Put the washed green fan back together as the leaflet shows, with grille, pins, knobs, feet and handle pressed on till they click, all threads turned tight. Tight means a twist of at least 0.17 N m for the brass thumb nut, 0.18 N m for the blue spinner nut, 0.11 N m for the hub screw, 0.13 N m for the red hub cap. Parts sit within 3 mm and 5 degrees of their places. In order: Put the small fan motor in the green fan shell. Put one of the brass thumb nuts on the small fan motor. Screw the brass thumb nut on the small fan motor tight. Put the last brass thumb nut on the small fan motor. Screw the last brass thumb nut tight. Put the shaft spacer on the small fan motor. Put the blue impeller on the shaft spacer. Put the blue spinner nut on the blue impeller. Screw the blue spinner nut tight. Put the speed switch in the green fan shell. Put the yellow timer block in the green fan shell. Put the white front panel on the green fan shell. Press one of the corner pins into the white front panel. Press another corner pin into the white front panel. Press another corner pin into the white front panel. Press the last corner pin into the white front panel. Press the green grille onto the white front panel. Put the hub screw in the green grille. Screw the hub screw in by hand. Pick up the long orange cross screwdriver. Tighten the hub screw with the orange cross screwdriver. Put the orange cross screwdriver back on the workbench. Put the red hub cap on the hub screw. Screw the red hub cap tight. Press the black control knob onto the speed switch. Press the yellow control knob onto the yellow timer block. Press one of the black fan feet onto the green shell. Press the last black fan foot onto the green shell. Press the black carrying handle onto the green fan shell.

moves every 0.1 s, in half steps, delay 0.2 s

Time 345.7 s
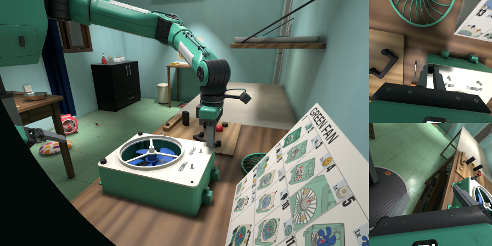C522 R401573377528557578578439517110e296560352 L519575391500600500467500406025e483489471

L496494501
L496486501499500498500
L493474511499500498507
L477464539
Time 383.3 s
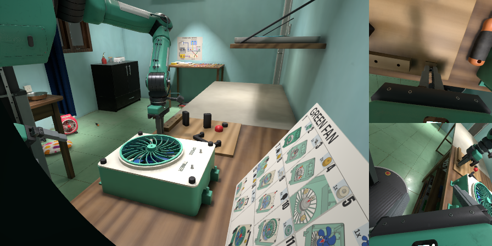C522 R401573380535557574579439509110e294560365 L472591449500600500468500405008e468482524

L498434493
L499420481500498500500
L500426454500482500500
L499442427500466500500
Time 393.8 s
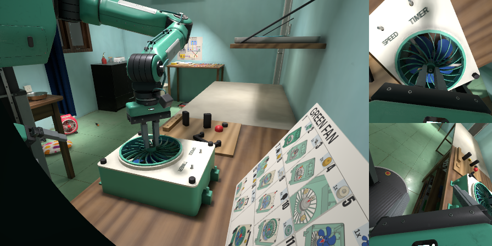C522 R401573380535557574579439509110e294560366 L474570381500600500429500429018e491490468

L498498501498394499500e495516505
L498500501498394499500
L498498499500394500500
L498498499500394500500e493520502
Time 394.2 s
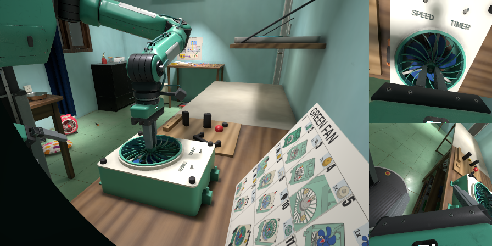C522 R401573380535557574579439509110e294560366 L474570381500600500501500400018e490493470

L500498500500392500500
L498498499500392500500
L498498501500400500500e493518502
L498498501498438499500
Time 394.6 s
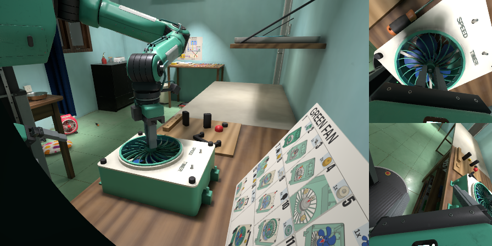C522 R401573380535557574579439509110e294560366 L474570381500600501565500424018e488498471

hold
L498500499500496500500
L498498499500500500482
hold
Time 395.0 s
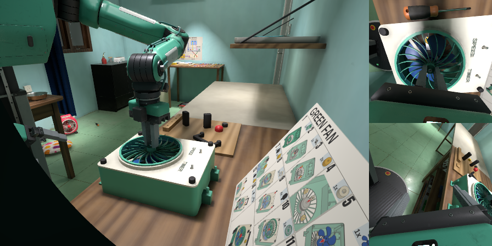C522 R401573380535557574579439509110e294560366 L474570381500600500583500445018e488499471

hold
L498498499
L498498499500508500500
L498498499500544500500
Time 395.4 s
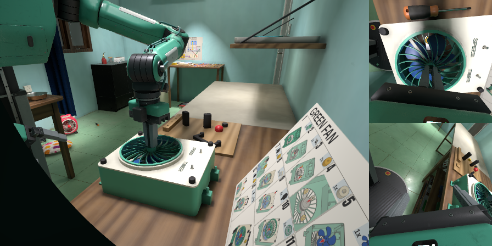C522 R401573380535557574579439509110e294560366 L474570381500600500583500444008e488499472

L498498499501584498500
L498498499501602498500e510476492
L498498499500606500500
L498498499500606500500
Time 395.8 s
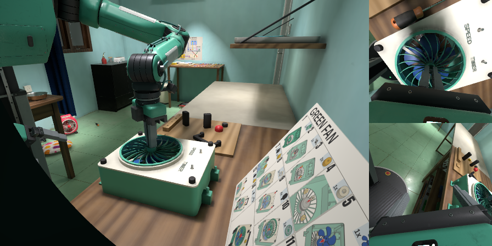C522 R401573380535557574579439509110e294560366 L474570381501600500545500411008e489497471

L498498501501606498500e506478491
L498498501501606498500
L498498499500608500500
L496498499500608500500e506480491
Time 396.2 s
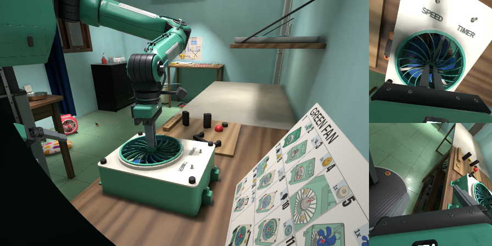C522 R401573380535557574579439509110e294560366 L474570381501600499469500405008e490492470

L498498499501606498500
L498498499501606498500
L498498501500606500500e506480493
L498498501500606500500
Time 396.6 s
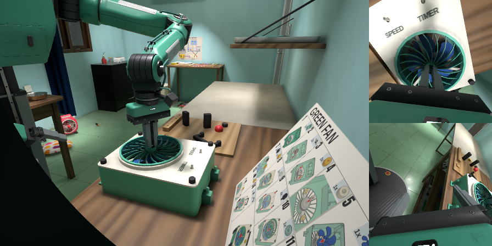C522 R401573380535557574579439509110e294560366 L474570381500600499410500455008e492488468

L498498501501608498500
L498498499501608498500e505480489
L498498499501606498500
L498498499501606498500
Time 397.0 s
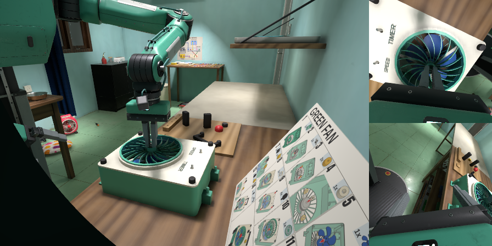C522 R401573380535557574579439509110e294560366 L474570381499600499405499532008e493484467

L498498499501608498500
L498498499500608500500e505480491
L500498500500606500500
L500498500501606498500
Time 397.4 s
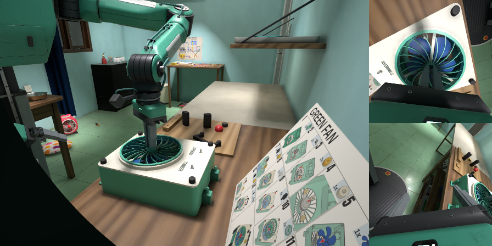C522 R401573380535557574579439509110e294560366 L474570381499600500457499590008e493480465

L500498500499606498500e503480488
L500498500498606499500
L500498500500608500500
L498498499501608498500
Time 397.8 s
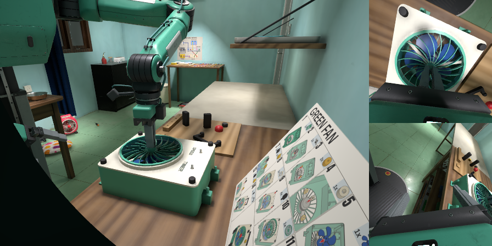C522 R401573380535557574579439509110e294560366 L474570381499600500533500594008e494476463

L498498499499606498500e502482486
L498498499500606500500
L498498499500600500500
L498498499500562500500
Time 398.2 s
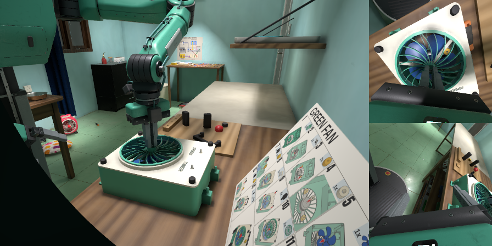C522 R401573380535557574579439509110e294560365 L474570381500600501590500543008e495473461

L498498499500524500500
hold
hold
hold
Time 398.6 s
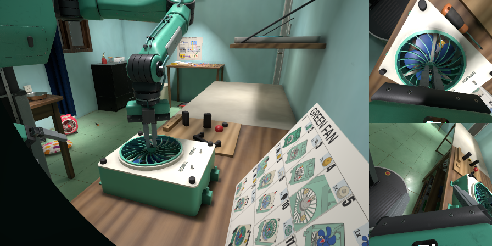C522 R401573380535557574579439509110e294560366 L474570381500600501599500515008e495472460

L498498499500498500510
hold
hold
hold
L498498501500494500500
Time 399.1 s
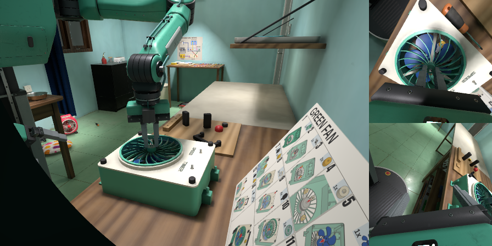C522 R401573380535557574579439509110e294560366 L474570381500600501599500516018e495472460

L498498501500458500500
L498498499500416500500e499510504
L498498499500396500500
L498498499501394498500
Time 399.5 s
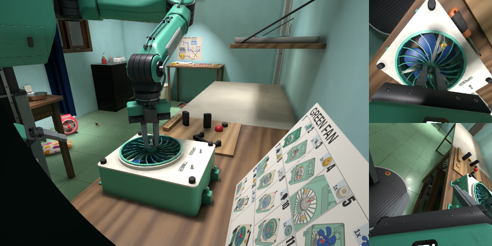C522 R401573380535557574579439509110e294560366 L474570381499600501589500546018e495474461

L498500501501394498500e498516506
L498498499500394500500
L498498499500392500500
L498498499500392500500e498514508
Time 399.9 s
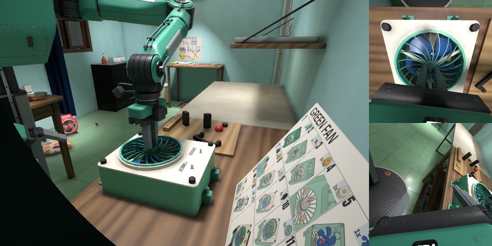C522 R401573380535557574579439509110e294560366 L474570381500600501531500595018e494477463

L498498499500394500500
L498498499500394500500
L498498501500394500500
L498498501500394500500e498512508
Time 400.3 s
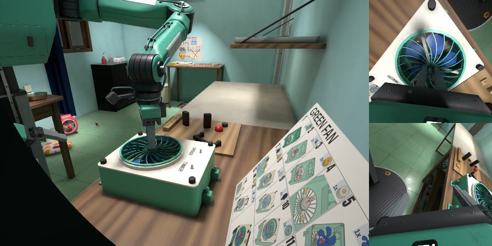C522 R401573380535557574579439509110e294560366 L474570381499600500454499589018e493481465

L498498499500392500500
L498498499500394500500
L498498499500392500500
L498498501500392500500e497514505
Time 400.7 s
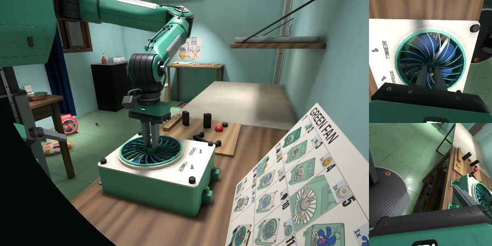C522 R401573380535557574579439509110e294560366 L474570381499600500405499530018e493484467

L498500501500394500500
L498498499500394500500
L498498499500394500500
L498498499500394500500e495520505
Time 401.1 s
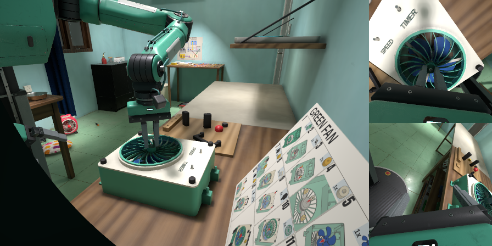C522 R401573380535557574579439509110e294560366 L474570381500600500412500453018e492488468

L498498501500392500500
L498498499500392500500e495518505
L498498499500394500500
L498498499500394500500e495518503
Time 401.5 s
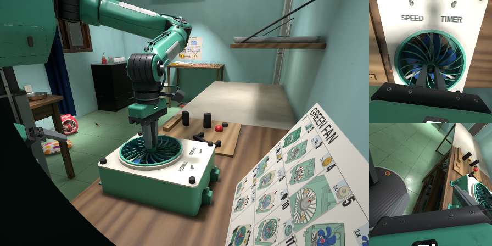C522 R401573380535557574579439509110e294560366 L474570381500600500472500404018e490492470

L498500501500392500500
L498498499500392500500
L498498501498394499500e491522504
L498498501498402499500
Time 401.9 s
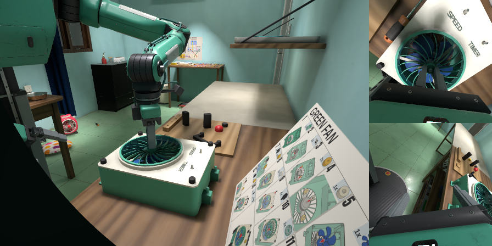C522 R401573380535557574579439509110e294560366 L474570381500600500548500412018e489497471

L498498499500438500500
L498498499500476500500
hold
L498498501500500500482
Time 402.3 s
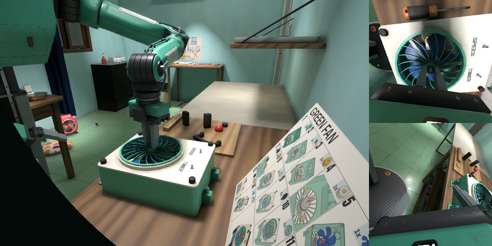C522 R401573380535557574579439509110e294560366 L474570381500600500583500444018e488500471

hold
hold
hold
L498498499501508498500
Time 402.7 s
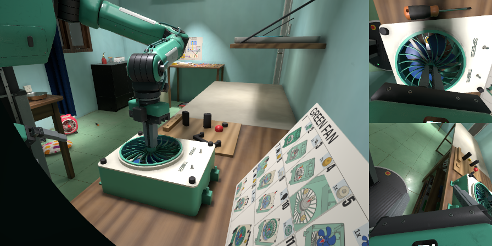C522 R401573380535557574579439509110e294560366 L474570381500600500583500444008e488500472

L498498499501544498500e506486493
L498498499500584500500
L498498499500602500500
L498498499500606500500e508478494
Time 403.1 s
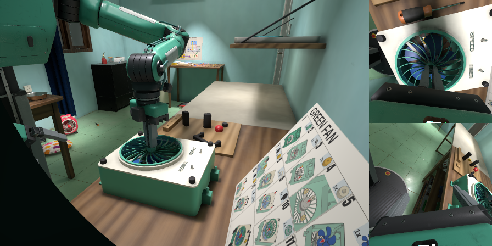C522 R401573380535557574579439509110e294560366 L474570381500600500562500421008e489498471

L498498499500608500500
L498498499500606500500e508476492
L498498501501606498500
L498498501501608498500
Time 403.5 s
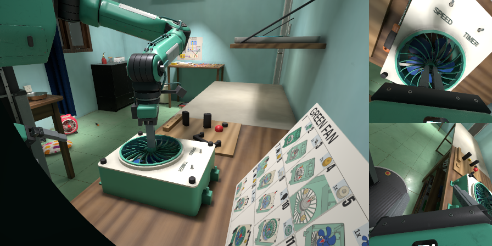C522 R401573380535557574579439509110e294560366 L474570381500600500488500401008e490493470

L498498501500608500500e506480491
L498498499500606500500
L498498499500606500500
L498498499501608498500e505480489
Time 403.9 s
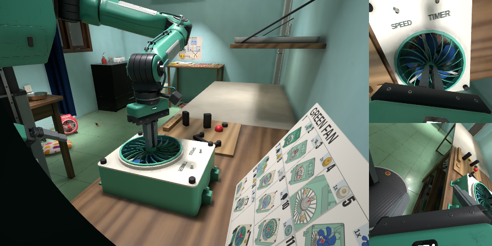C522 R401573380535557574579439509110e294560366 L474570381500600499415499447008e492489469

L498498499501608498500
L498498499500606500500
L498498501500606500500e505480491
L498498501501608498500
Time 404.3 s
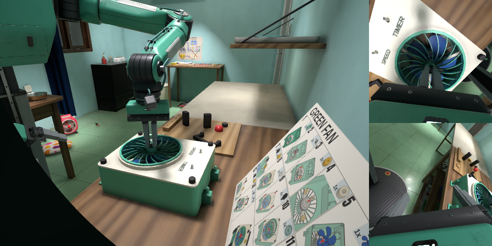C522 R401573380535557574579439509110e294560366 L474570381499600500403499523008e492485467

L498498499501608498500
L498498499500606500500e505482491
L498498499500606500500
L498498499501606498500
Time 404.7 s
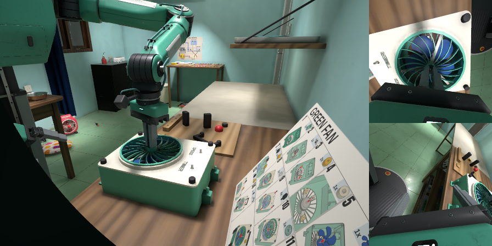C522 R401573380535557574579439509110e294560366 L474570381499600500440499580008e493481465

L498498499499608498500e503484490
L500498500498606499500
L500498500500606500500
L500500500500606500500e503480488
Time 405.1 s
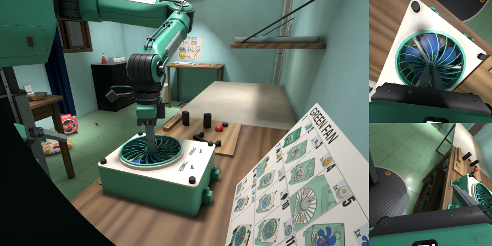C522 R401573380535557574579439509110e294560366 L474570381499600500514500599008e494478463

L500500500500608500500
L498498499501608498500
L498500499499606498500
L498500499498600499500e501482488
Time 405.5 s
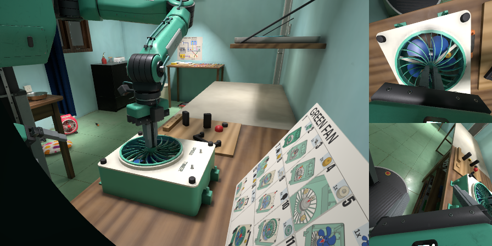C522 R401573380535557574579439509110e294560365 L474570381500600501580500560008e494474461

L498498499500564500500
hold
hold
hold
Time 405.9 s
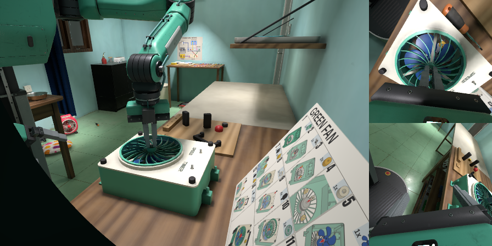C522 R401573380535557574579439509110e294560366 L474570381500600501599500516008e495471460

L498498499500500500510
hold
hold
hold
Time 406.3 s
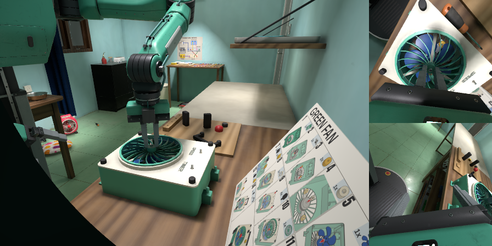C522 R401573380535557574579439509110e294560366 L474570381500600501599500516018e495471460

L498500501500476500500
L498498501500434500500
L498498499500404500500
L498498501500394500500
L499498502500394500500e498516508
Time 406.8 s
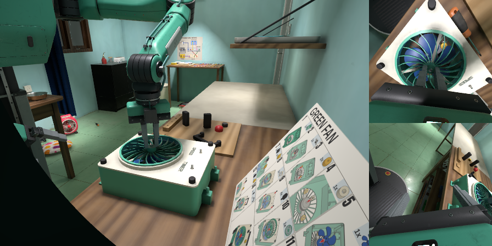C522 R401573380535557574579439509110e294560366 L474570381500600501589500546018e495474461

L498498499500394500500
L498498499501394498500
L498500499500392500500e498516508
L498500501500392500500
